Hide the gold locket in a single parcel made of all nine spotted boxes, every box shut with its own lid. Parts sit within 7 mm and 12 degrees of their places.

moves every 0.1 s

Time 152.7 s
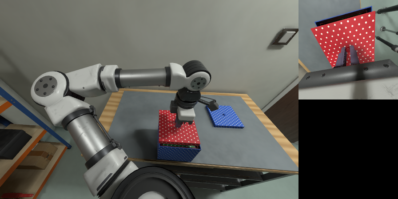C544 R531596313500600500493500400012e441545306

hold
hold
R504501499
R508503498
R507508498
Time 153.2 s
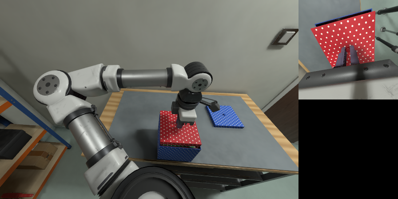C544 R533597313500600500493500400012e443545307

R503512499
R501513500
R500513500
R500513500
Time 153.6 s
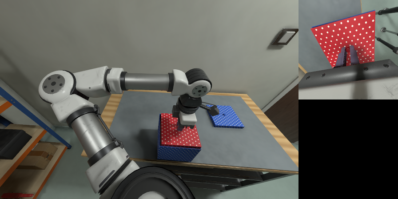C544 R534602312500600500493500400012e443546308

R500512500
R499510500
R498508499
R499506499
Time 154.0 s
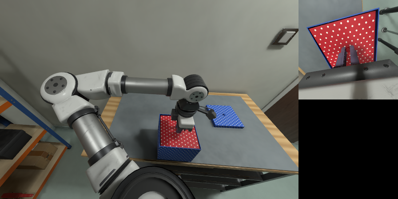C544 R533606313500600501493501400012e443548309

R499504499499500500516
R499502499
R499500499
hold
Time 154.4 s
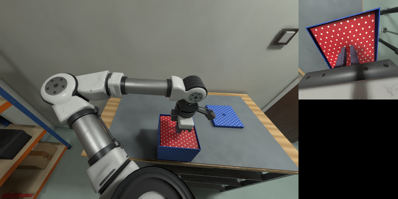C544 R533607313501600500493500400013e443548309

hold
hold
hold
hold
hold
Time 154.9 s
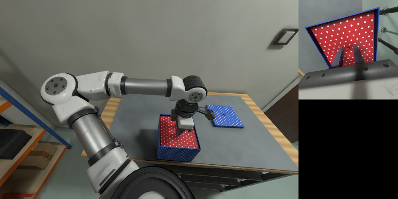C544 R533607312500600500493500400028e443548309

R502486501
R506474504
R521473512
R537482520e539500531
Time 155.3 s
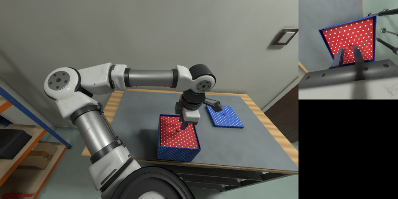C544 R539598316500600500493500400028e446545310

R548492525e550507539
R551499526
R551503526501499500500
R551507526
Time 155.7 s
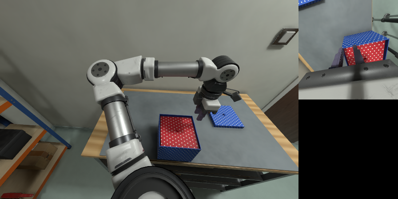C544 R559597326500600500494500400028e467546324

R550514526
R548519526500500500500
R547523525
R547525524
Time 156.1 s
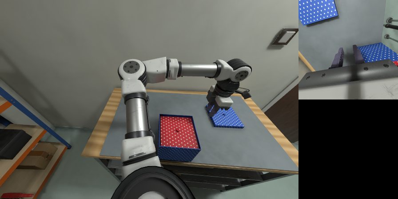C544 R579605337499600499494499400028e487548331

R546527524
R546527524
R545527524501500500500
R546527524
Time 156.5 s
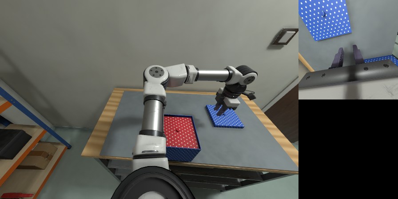C544 R598615346499600499494499400028e507555335

R546527524
R545526525
R543525524
R540524522
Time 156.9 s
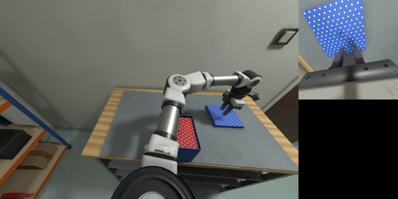C544 R616625356500600499494499400028e527563333

R532520517
R523514513
R512507508501500500500
hold
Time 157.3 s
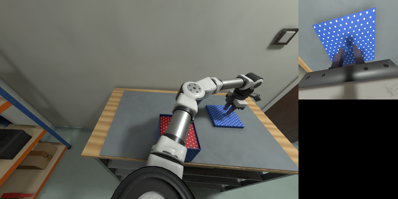C544 R625630360500600500494500400028e540569329

hold
hold
hold
R499505498
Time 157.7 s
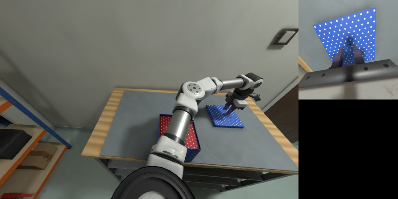C544 R625630360500600500494500400028e540569329

R499511496
R499516496
R499517499500500500472
R499512500
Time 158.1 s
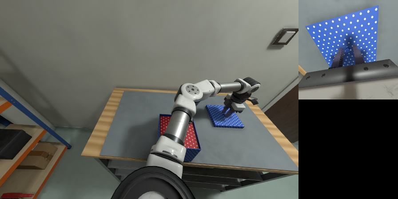C544 R624636359500600500494500400028e540571329

R500506500
R500503500
hold
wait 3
R497490498
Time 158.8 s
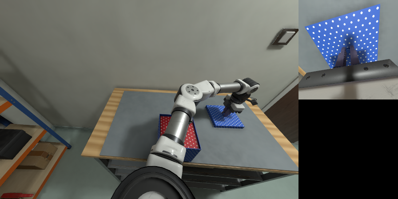C544 R624636359500600500494500400013e540572329

R492477496
R482463492
R473458487
R467457485
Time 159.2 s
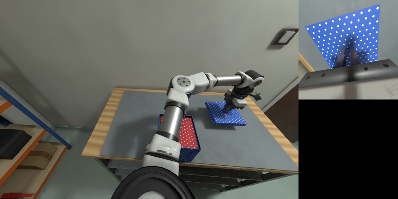C544 R616622355500600501494501400013e531564332

R465458484499500500500
R464459483
R464459483
R463460482
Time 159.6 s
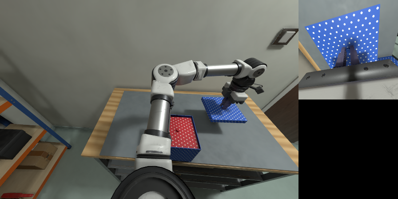C544 R601605348500600500494500400013e514553333

R462462481
R458468480
R455475479
R451484477499501500500
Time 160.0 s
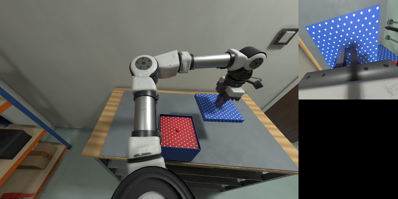C544 R584594340500600500494500400013e497545331

R450491476
R449496476
R449498475500500500500
R449499475
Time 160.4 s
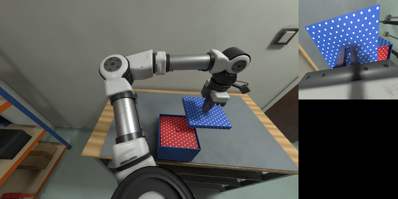C544 R563593330500600501493501400013e476543326

R449499475e449506481
R449499476499500500500
R449499476
R451500476
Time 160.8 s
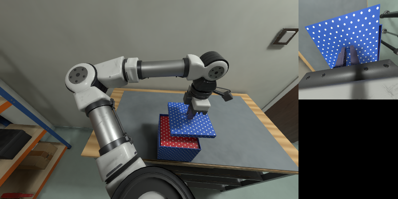C544 R542592320500600500493500400013e455545317

R455501478
R465504483
R476506488
R488504494
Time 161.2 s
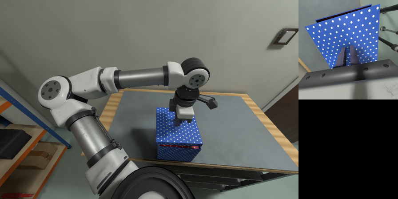C544 R529594313500600500493500400013e441550308

R496501498
hold
hold
R509505499500501501500
R516510499500502501500
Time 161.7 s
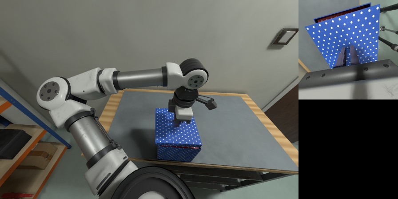C544 R530595313499600500493500400013e441550308

R513511499500502501500
R505509500
R500510500
R500512499
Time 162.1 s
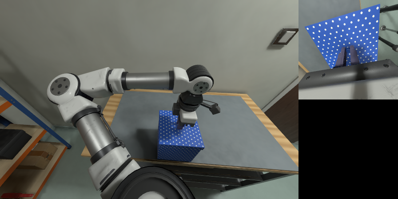C544 R533599313498600500491500400013e444550311

R501513499
R500511500
R500507500
R500505500500500500515
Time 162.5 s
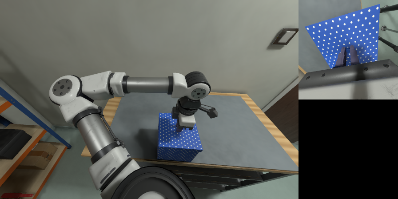C544 R533604313498600500491500400013e444552311

hold
R500499500
hold
hold
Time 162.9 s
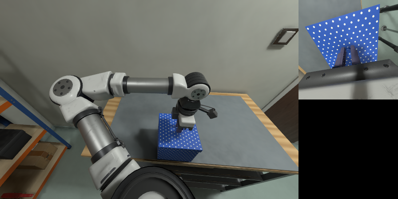C544 R533604313498600500491500400024e444552312

R500500500
hold
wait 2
R500490500500500500540
R500478500500500500540
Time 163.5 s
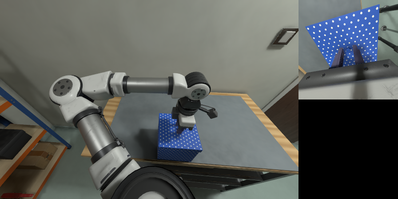C544 R533603313498600500491500400028e444551311

R500466500500500500540
R500460500500500500540
R499458501500500500540
R499460501500500500533
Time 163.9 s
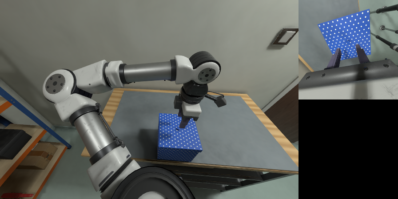C544 R533587313498600500491500400051e445545309

R500467500
R500475500
R500486500
hold
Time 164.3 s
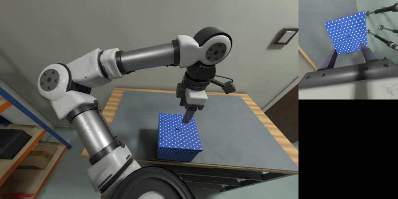C544 R533577313499600500491500400070e446541308

hold
hold
hold
hold
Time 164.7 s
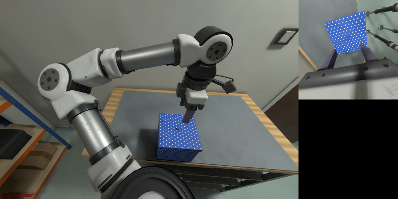C544 R533576313499600500491500400070e447540308

hold
hold
hold
hold
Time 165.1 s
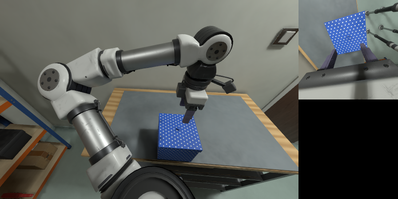C544 R533577313499600500491500400070e447541308

done
